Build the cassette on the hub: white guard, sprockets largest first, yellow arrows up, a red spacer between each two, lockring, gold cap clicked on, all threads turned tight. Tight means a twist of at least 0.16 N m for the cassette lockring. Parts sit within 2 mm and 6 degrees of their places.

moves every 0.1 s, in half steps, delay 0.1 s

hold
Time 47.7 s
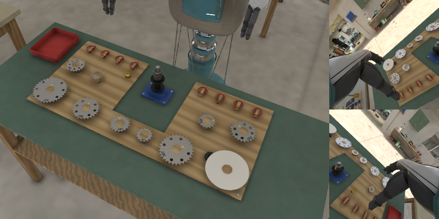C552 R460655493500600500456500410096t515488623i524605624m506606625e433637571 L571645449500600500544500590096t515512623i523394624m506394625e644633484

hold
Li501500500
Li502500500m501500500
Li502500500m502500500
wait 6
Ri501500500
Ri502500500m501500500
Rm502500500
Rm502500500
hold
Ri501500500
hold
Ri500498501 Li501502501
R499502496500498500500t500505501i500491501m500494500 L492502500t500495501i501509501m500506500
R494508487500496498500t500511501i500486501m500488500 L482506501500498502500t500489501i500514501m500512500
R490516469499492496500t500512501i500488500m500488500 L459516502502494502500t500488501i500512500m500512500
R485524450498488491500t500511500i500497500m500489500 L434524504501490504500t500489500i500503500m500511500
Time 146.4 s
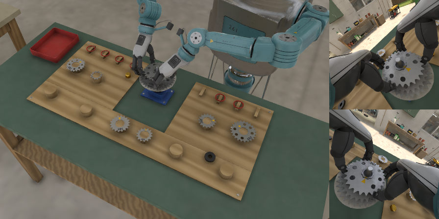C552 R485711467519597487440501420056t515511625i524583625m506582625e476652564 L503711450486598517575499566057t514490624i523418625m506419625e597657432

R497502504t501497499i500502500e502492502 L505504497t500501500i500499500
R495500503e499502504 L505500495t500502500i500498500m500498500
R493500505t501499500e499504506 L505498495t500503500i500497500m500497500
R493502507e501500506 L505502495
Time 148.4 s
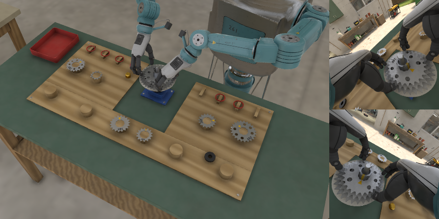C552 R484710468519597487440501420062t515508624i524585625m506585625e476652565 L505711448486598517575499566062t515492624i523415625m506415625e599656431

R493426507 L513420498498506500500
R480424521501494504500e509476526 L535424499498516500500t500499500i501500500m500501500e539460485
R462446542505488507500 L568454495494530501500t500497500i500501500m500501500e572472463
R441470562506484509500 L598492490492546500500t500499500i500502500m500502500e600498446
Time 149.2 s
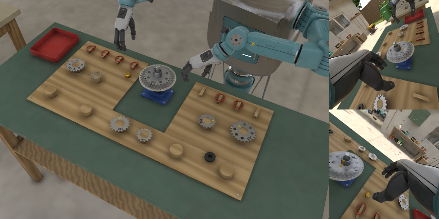C552 R464694488510599494454499411062t515508624i524585625m506585625e479653583 L535701445493599513598504521051t515486624i524420625m506420625e627652418

R421500583508478514500 L622562489488562498500t500501500
R434500569506482511500 L622564491488562498500e610540499
R454500548504488509500 L622564491490562498500
R475500526505494507500 L614566489490558498500
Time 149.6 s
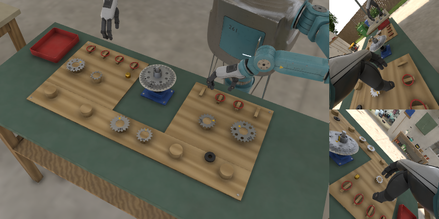C552 R447694505501600499468499405062t515508624i524585625m506585625e481660594 L564716443497600505595504471051t515486624i524421625m506420625e658664415

R490500510 L598574490492552499500
L568572495494536497500
R500500500500500500500 L533560498496518497500
L510540500
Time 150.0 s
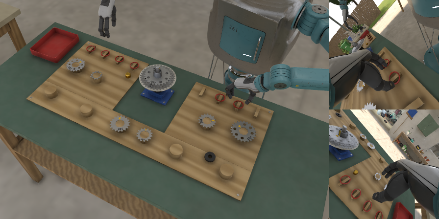C552 R446694507499600500469500405062t515508624i524585625m506585625e481660594 L579730441498600500584502446051t515486624i524421625m506420625e669672418

L502520498
hold
L500500500
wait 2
L500508500
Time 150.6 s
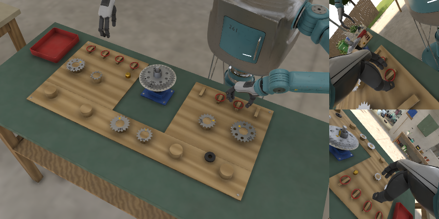C552 R446694507499600500469500405062t515508624i524585625m506585625e481660594 L580732441499600500584501446051t515486624i524421625m506420625e669673418

L500514500
L500518500
L500518502
hold
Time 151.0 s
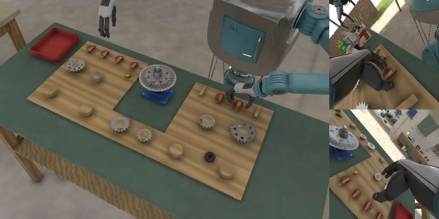C552 R446694507499600500469500405062t515508624i524585625m506585625e481660594 L580735441499600500584501446051t515486624i524421625m506420625e669674418

hold
hold
Lt500494500i500506500m500505500
Lt500489500i500510500m500511500
Lt500497500i500501500m500501500
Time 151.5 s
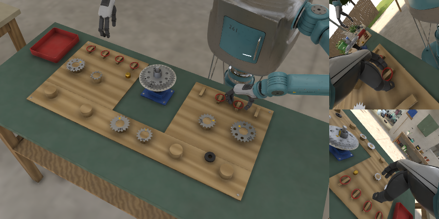C552 R446694507499600500469500405062t515508624i524585625m506585625e481660594 L580736441499600500584501446049t515485624i524422625m506421625e669674418

Lt500501500i500501500m500501500
Lt500499500i500502500m500502500
hold
hold
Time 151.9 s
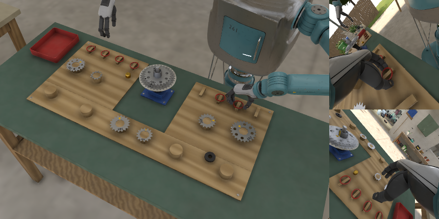C552 R446694507499600500469500405062t515508624i524585625m506585625e481660594 L580736441499600500584501446040t515482624i524427626m506426625e669674418

Lt500497499i500502499
Li500503499m500502499
hold
L500496500t500497500i500502500
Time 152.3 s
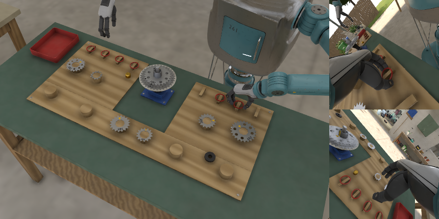C552 R446694507499600500469500405062t515508624i524585625m506585625e481660594 L580736441499600500584501446038t515481624i524428625m506428625e669674418

L500484500
L500468500e504480499
L500452500
L500450500
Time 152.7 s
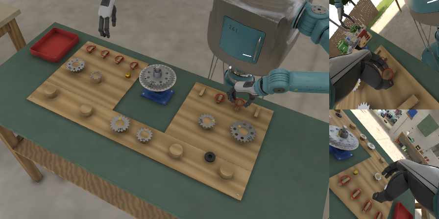C552 R446694507499600500469500405062t515508624i524585625m506585625e481660594 L580731441499600500584501446038t515481624i524429625m506428625e669673418

L500460500
L500476500
hold
hold
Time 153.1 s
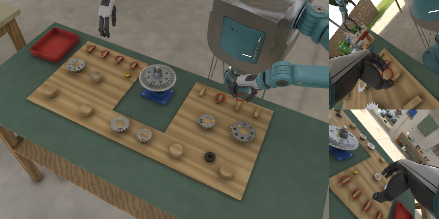C552 R446694507499600500469500405062t515508624i524585625m506585625e481660594 L580724441499600500584501446038t515481624i524429625m506428625e670669418

hold
L489494502
L475486505500498498500
R498500500 L449476511498496498500
L430466517496494497500
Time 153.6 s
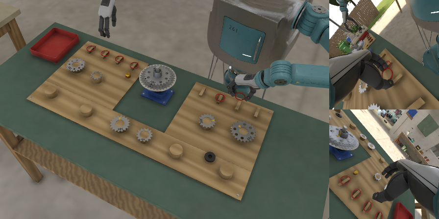C552 R446694507499600500469500405062t515508624i524585625m506585625e481660594 L577722442499600500584501446038t515481624i524429625m506428625e667669417

L415458520497492495500e407464486
L406452523497492495500
L404452524495492495500
L404452522494490497500
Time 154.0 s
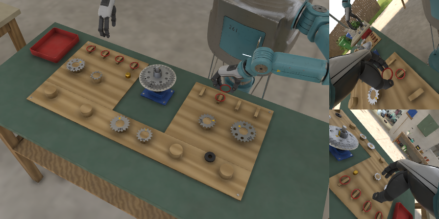C552 R446694507499600500469500405062t515508624i524585625m506585625e481660594 L557713446504600498587496451038t515481624i524429625m506428625e642660415

L404452522496490497500
L404452522496492497500e401462528
L404452524494492497500e401458538
L402454524494490497500e400468546
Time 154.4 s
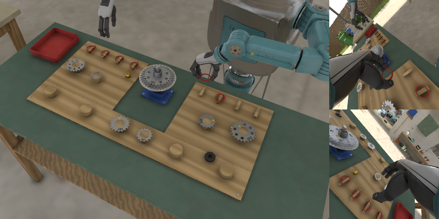C552 R446694507499600500469500405062t515508624i524585625m506585625e481660594 L537702451507600495590491457038t515481624i524429625m506428625e620652420

L400462524496490497500e400476554
L398470523496492497500e402484563
L395480525494492497500e398492576
L395490525494490497500e402500587
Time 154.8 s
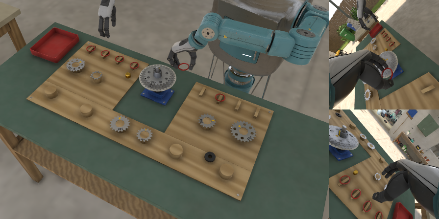C552 R446694507499600500469500405062t515508624i524585625m506585625e481660594 L518695455511599494592488463038t515481624i524429625m506428625e603649430

L408504521496492497500
L426518514496494499500t501496500i499502500m500501500
L453538509496496499500
L477552504
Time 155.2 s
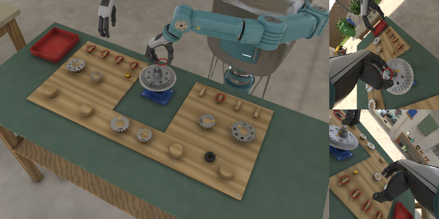C552 R446694507499600500469500405062t515508624i524585625m506585625e481660594 L497696461515599492594483469038t515481625i524428626m506428625e582653451

L490546498
L498532498
L500516498
hold
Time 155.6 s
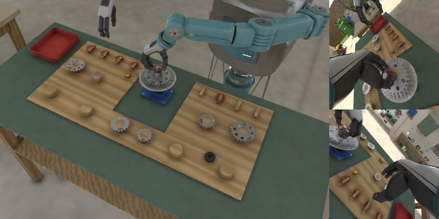C552 R446694507499600500469500405062t515508624i524585625m506585625e481660594 L496704461515598491594483470038t515481625i524428626m506428625e581657451

hold
L500502500
hold
L500504500
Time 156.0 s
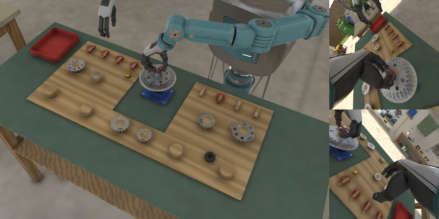C552 R446694507499600500469500405062t515508624i524585625m506585625e481660594 L496705461515599491594483470038t515481625i524428626m506428625e581657450

L498504498
L498506498
L500506500
L502504498
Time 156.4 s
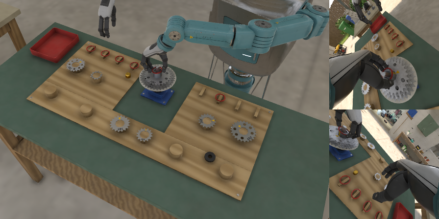C552 R446694507499600500469500405062t515508624i524585625m506585625e481660594 L495706460515599491594483470038t515481625i524428626m506428625e581658450

L505500497502500502500
L505500497506500509500
L505502497512500514500e530506459
L505504497515500517500
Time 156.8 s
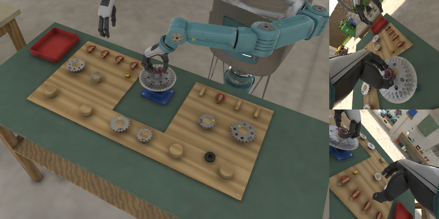C552 R446694507499600500469500405062t515508624i524585625m506585625e481660594 L496706460510599494594488469038t516481625i524428626m506428625e583658447

L504506499513500517500
L502510498508500512500
L500514500
L500516502
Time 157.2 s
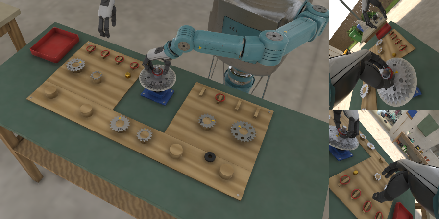C552 R446694507499600500469500405062t515508624i524585625m506585625e481660594 L496708460500600501595500469038t516481625i524428626m506427625e589661439

L500516500t499498500i500502500m500501500
L500510500t500499500i500501500
L500504500t500501500i500499500m500499500
Li500498500m500498500
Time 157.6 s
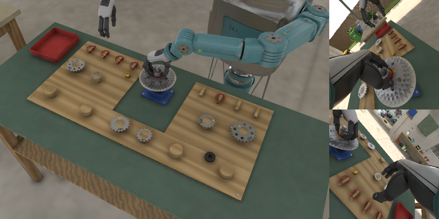C552 R446694507499600500469500405062t515508624i524585625m506585625e481660594 L496711460500600501595500469039t515482625i524428626m506427625e589662439

Lt500502500i500498500m500497500
Lt500503500i500497500m500497500
Lt500506500i500493500m500495500
Lm500495500
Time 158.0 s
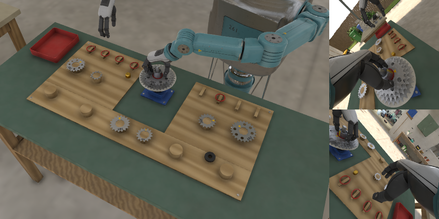C552 R446694507499600500469500405062t515508624i524585625m506585625e481660594 L496711460500600501595500469046t515485625i524424626m506423625e589662439

Lt500502500
Li500499500
hold
hold
R514500488500500498500t500506500i500494500m500495500 L500486498500496500500
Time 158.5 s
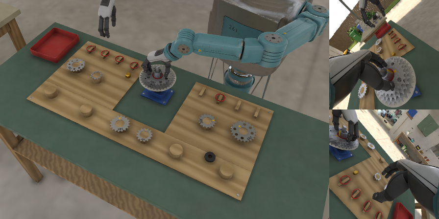C552 R446694507499600500469500405062t515508624i524585625m506585625e481660594 L496711460500600501595500469052t515487625i524420626m506420625e589662439

R532500471 L500470498502490500500t500499500i500501500m500501500e502472500
R558500450498498498500t500501500i500499500m501500500e494480477 L503446496504482501500
R580500432499496496500t500507500i500497501m500497500e492472468 L509430494504476501500
R593500420499496494500t500501500i500499500m500498500e489466451 L528436481504470501500
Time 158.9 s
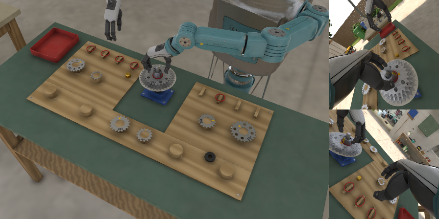C552 R458694497502600500471500404053t515513624i524581625m506581625e480656589 L497700459499600503598501481050t515486625i524421626m506421625e591654439

R598502413499498494500t500505500i500497500m500497500e489462441 L549456467506468501500
R600500411497498493500t500499500i501500500m500499500 L573480451506468503500
R600500413497496493500i500501500 L589494442506466503500
R600500415499496494500m500501500 L594508436508464501500
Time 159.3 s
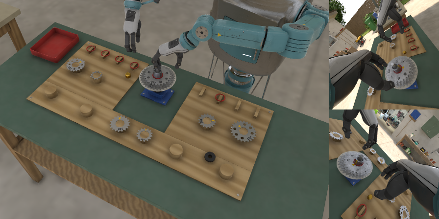C552 R479694478506600499473501404049t515515624i524579625m506579625e478648575 L511694450496600506600504505050t515486625i524421626m506421625e607646428

R600500415499498494500e505460409 L594516436508464500500e595484459
R600500413497498493500e512462403 L593524438506464499500e595488469
R600500415497496493500e519466402 L593530440506466501500e595498473
R598502415497496493500e525474399 L591536440506466501500e590508474
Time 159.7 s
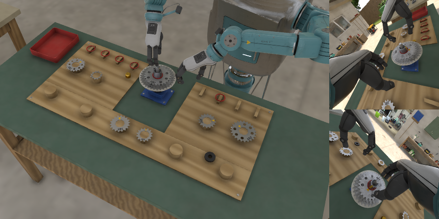C552 R498694462510599499474502403050t515515624i524580625m506580625e479642559 L529698438493599510596504529050t515486625i524421626m506421625e623643422

R598506413497496493500e532480398 L591536440506464501500e589514482
R598516415497498493500e538490397 L591538440506464499500e589520484
R595526416497498493500e541500400 L589538440506466499500e589524493
R593540420497496495500e547510401 L589538440506466501500e587528494
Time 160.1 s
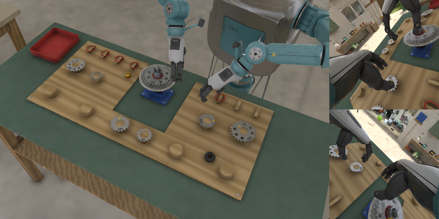C552 R520697444515599498477502403050t515515624i524580625m506580625e486638537 L548706425489599512585503553050t515486625i524421626m506421625e643646418

R590552422499496496500 L591536440506464501500e586530500
R588558423499498494500 L591536440506464501500e584532506
R588560423497498493500 L589538440506466501500
R586560423497498493500 L589538440506466501500
